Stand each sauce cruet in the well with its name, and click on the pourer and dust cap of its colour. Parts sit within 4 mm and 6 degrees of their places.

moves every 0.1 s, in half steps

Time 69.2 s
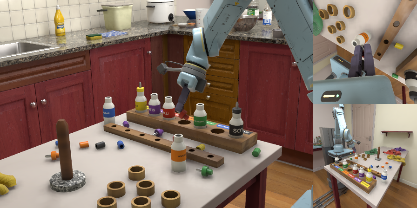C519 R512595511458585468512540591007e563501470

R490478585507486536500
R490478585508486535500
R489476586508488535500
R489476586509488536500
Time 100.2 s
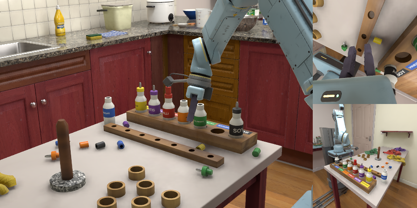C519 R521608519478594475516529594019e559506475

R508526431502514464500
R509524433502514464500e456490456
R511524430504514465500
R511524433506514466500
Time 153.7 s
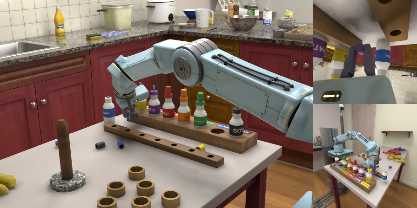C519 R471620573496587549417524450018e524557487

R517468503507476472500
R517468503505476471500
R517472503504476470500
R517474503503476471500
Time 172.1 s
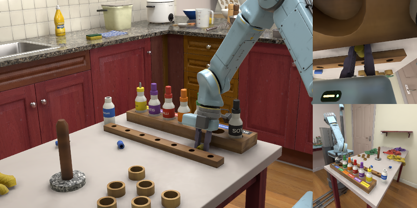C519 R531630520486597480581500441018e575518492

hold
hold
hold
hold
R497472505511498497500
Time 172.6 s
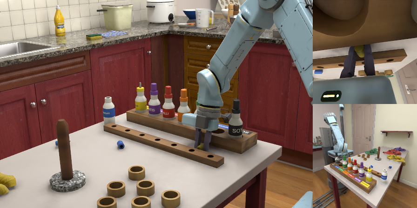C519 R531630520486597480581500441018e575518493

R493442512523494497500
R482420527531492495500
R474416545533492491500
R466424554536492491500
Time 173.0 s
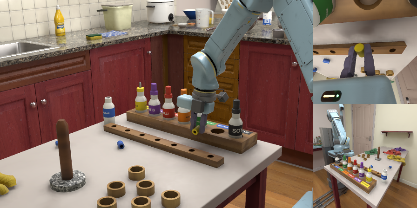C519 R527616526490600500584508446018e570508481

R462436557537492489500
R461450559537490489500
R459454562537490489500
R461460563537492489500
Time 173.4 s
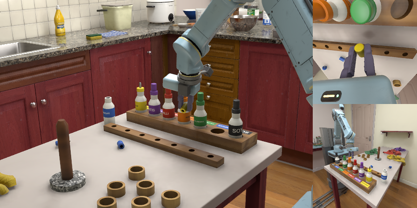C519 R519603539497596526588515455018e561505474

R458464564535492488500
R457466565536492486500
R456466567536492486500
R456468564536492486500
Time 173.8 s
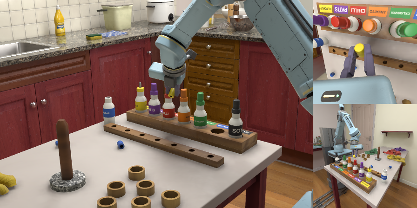C519 R510596553503586550592517465018e548508470

R457470565536492486500
R457470565534492485500
R456470564535494483500
R455470566535494483500
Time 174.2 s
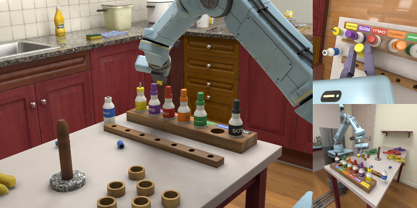C519 R501589567509570571595515474018e536516469

R455474566535494483500
R457478565533496482500
R452484567536496482500
R454500563536496482500
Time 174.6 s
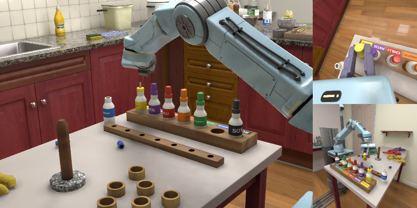C519 R490583581514548587598508480018e524531471

R460516558533496482500
R471532541531498483500
R486540524524498486500
R495528509514498492500
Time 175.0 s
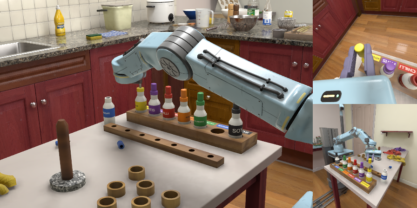C519 R484588590516526595599501483018e515550474

hold
hold
R502502501
hold
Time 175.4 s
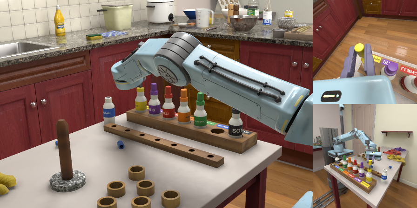C519 R484590590516524596599500483018e514552474

hold
R500514500
R499526502
R499532502
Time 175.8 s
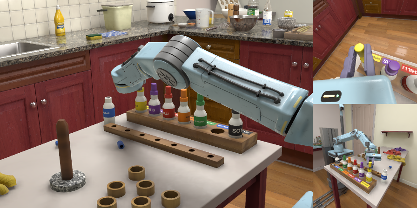C519 R484593590516524596599500483018e513554474

R502536501
R500544500
R500548500
R500538500
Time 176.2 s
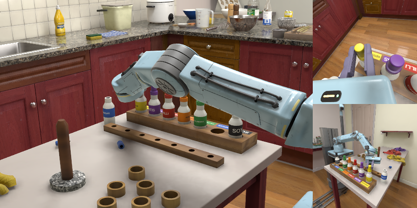C519 R484598590516522596599502483018e512559474

hold
R499522502
R500506500
R500504500
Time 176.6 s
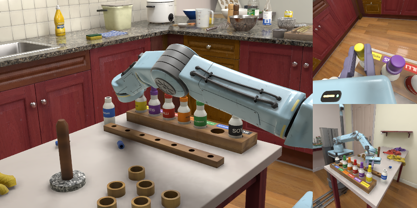C519 R484598591516523596599501483018e512559474

R500502500
hold
hold
R501504498497500501512
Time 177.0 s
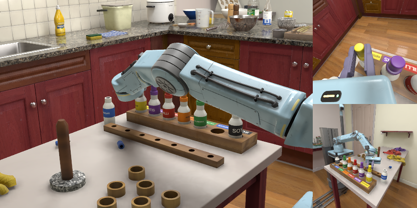C519 R484598591516524596599501483018e512558474

hold
R500500500
hold
R499496497
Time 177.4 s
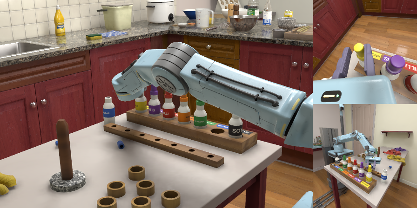C519 R484599591516525596599501483030e512558474

R500482484
R493464468
R469462450494494499500
R445476440487490499500
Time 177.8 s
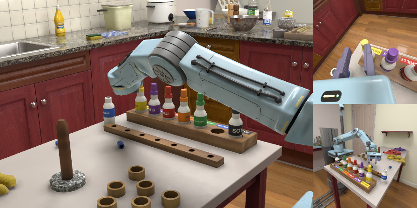C519 R480592582513528595599500486030e511551469

R432502446481486501500
R427530462478482501506
R431548479477480500500
R437550484479480500500
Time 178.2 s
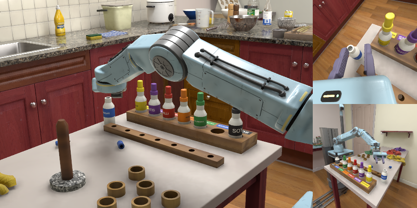C519 R465599575501543590600499499036e512548468

R449546496483482502500
R464538507486484501500
R482520511492490502500
hold
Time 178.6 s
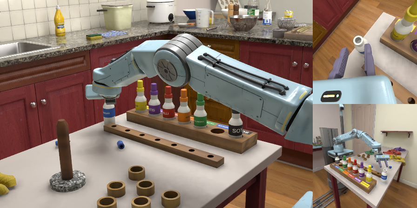C519 R458605575492550586600500509036e514553474

hold
hold
R498512520
R497524537
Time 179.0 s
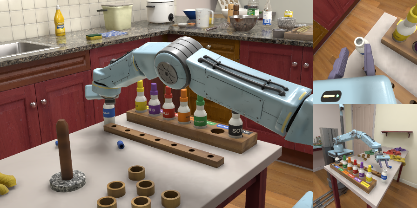C519 R458606578492550586600500509036e514555475

R496526539
R490512524
R492504509500498500500
hold
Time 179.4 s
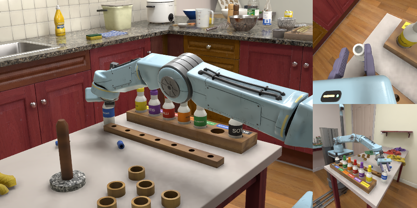C519 R457609582492550586600500509036e516565481

R502500501
R500500500501500498464
hold
R498500499500500500500
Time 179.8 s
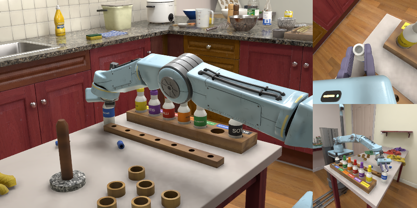C519 R457609582492550586600500509023e516565481

hold
hold
hold
hold
hold
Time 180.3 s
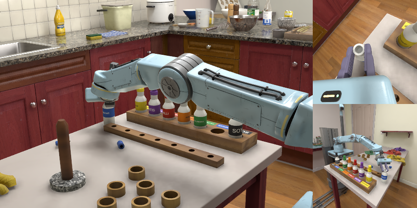C519 R457609582492550586600500509022e516565481

R502484476
R507468448
R514456427
R523456425
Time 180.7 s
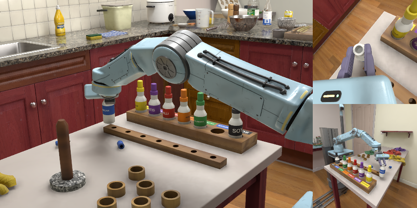C519 R459603571492550586600500510022e513550472

R534452422497506498500
R544450419495512497500
R556452424492516493500
R566454430492520491500
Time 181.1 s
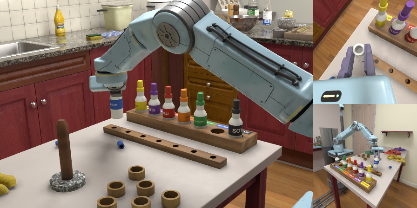C519 R469592554500553585600497501022e514530456

R580458442492524491500
R588466452493524492500
R594470462494524490500
R600472470496524491500
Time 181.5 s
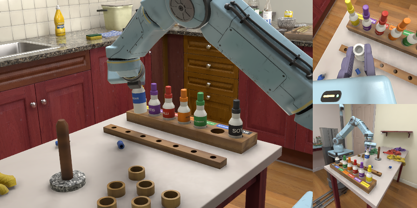C519 R488585545518556581598490485022e521517448

R602478480495526493500
R608480486497526494500
R606482490500526493500
R608482489503526495500
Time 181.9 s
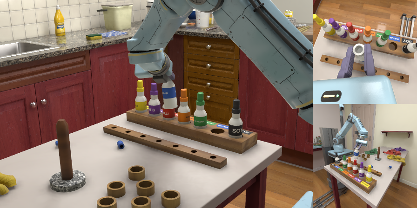C519 R511580542535556575593485467022e528509444

R604488489504524498500
R607494488505524499500e516484488
R604508489506524501500e508492491
R601524489508524502500
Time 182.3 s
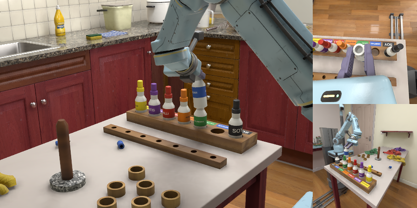C519 R534580539548553570586487451022e531505442

R587544490510522506500
R565564492512522507500
R538568494511518509500
R520560498511514509500
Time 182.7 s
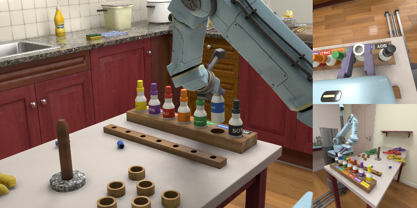C519 R546593538555550567578497438022e526511444

R507538500508508507500
R500516500
hold
hold
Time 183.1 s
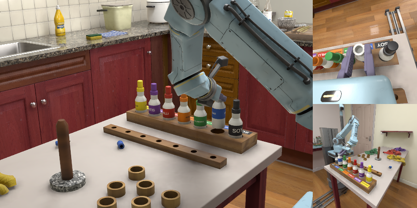C519 R547597538556549567577500436022e522514446

R498502499
R497512498497500501500
R495522497496500500500
R496532500
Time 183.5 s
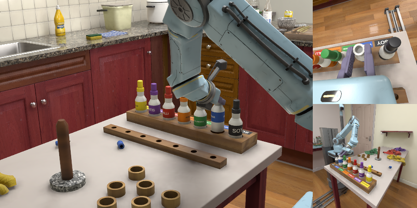C519 R546600538556551566577498436022e522515447

R499536502
R500530500
R500522500
hold
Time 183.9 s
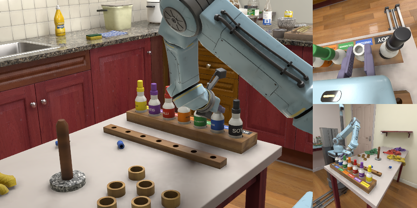C519 R546606538556551566577498436022e518520448

R500504500
hold
hold
R500500500500500500513
hold
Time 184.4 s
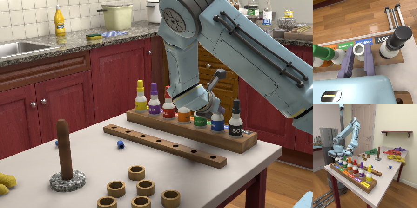C519 R546606538556551566577499436024e518521448

hold
hold
R500496500
R501474498
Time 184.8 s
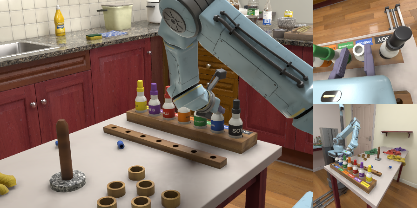C519 R546606538556551566577499436035e518520448

R499448495498498499500
R481426496493492500500
R456416500486486504500
R429430503482480503500
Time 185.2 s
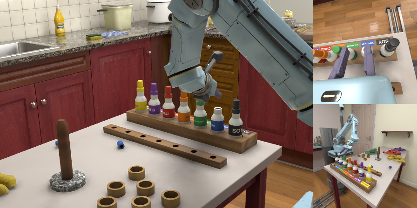C519 R541591537551555566580496441035e528508445

R410454503480474502500
R396484504482470503500
R394502503481470505500
R392516502482470503500
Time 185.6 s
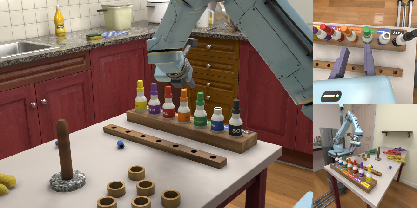C519 R520586537536566566591491460035e534504446

R396524504485470505500
R392530502487466506500
R396530504488466505521
R395530501489466503500
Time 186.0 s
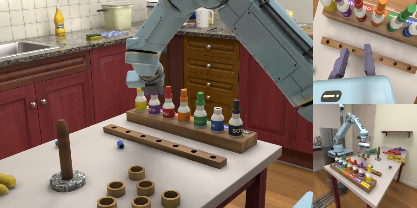C519 R497591538518573566598491483035e531509451

R394530503491466504500
R395528501494466506500
R395528501496464507500
R392530502496464507500
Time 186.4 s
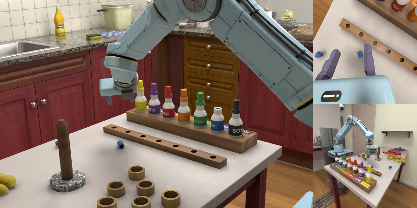C519 R474597538499577564599494509056e527516457

R394530503497464505500
R397532502500466507500
R395534501502466508500
R397538502503468506500
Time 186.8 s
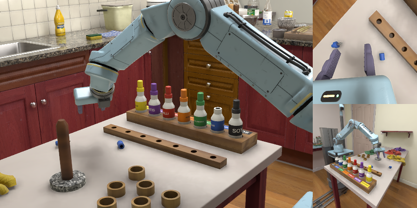C519 R451604538479577560594499534056e521528464

R403544504504474505500
R412552500503484502500
R422560499502494501500
R447558499
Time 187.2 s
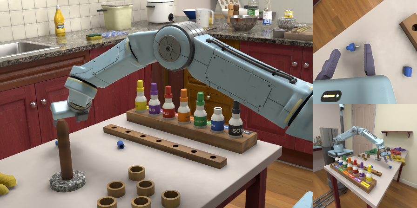C519 R433614538471576558589500545056e513546468

R474548501
R490528501
hold
hold
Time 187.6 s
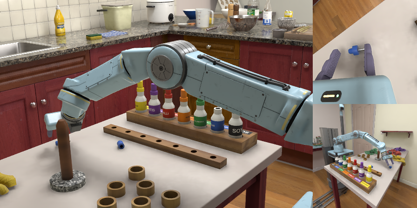C519 R429621538470575559589500545056e510554469

hold
R500526500
R500548500500502500500
R498550499
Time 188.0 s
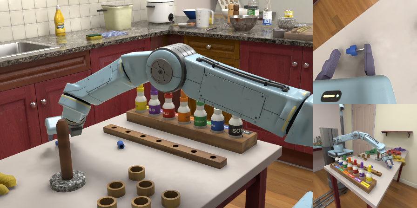C519 R429626538471575559589500545056e509557469

R497528498
R497512498
hold
hold
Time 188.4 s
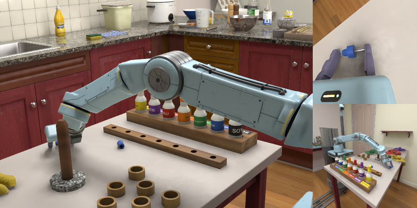C519 R429630538471575559590500545056e508560469

R500498500500500500460
R500500500500500500460
R498500499500500500460
R498500499500500500460
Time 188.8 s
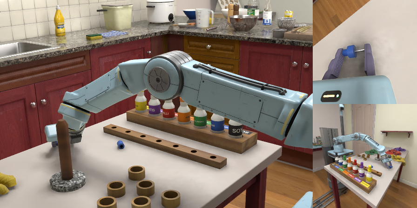C519 R428630538471575559590500545044e508560469

R500500500500500500490
R500500500500500500490
R500500500500500500490
R500500500
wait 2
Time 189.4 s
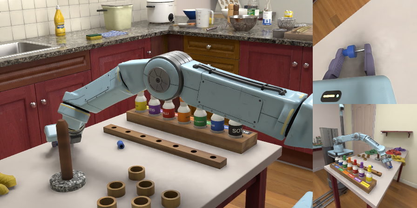C519 R428630538471575559590500545044e508560469

hold
hold
R512478495500506500500
R529458489498512499500
R553458480498516499500
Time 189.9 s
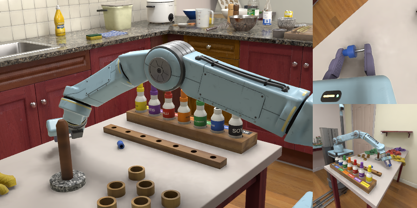C519 R433624536474576560592500540044e509554467

R575482474498518499500
R579504472500520500500
R572520475500522500500
R547532483500518500500
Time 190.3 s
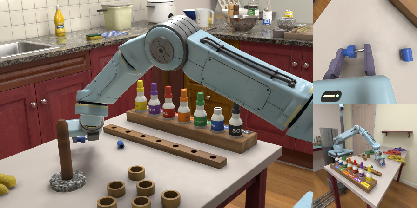C519 R448626531483576563597500526044e510540459

R525534493500516500500
R508524498
R503510499501504498500
hold
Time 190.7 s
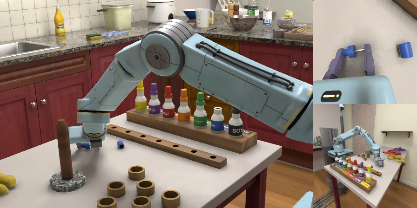C519 R450630530487576564598500520044e508542456

hold
R499500502500500500512
hold
hold
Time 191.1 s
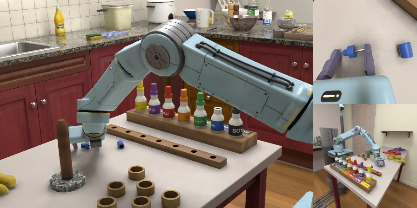C519 R450630531487575564598500520056e508542456

hold
R500500500499500502500
R503492499496504507500
R507480500490510513500
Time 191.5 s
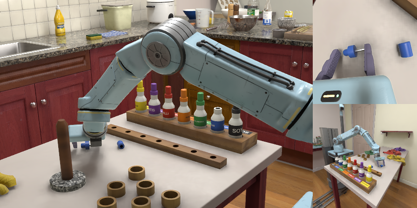C519 R450628530486576563598504518056e508541456

R505472499485516517500
R503474499482522519500
R498474499479524520500
R499474497479522520500
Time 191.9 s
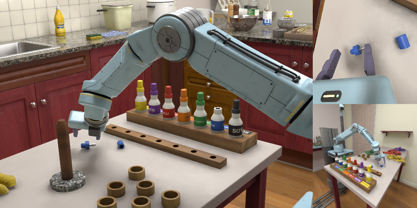C519 R451623530484582554598519500056e514536461

R499472497479522520500
R499474497479524520500
R498478499480524518500
R498476499478524517500
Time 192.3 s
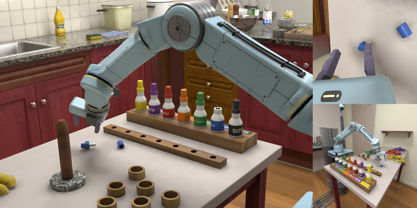C519 R450617530480587544593531479056e519532466

R499478497479524516500
R499478497479526516463
R498480496478526515500
R498480499478526515500
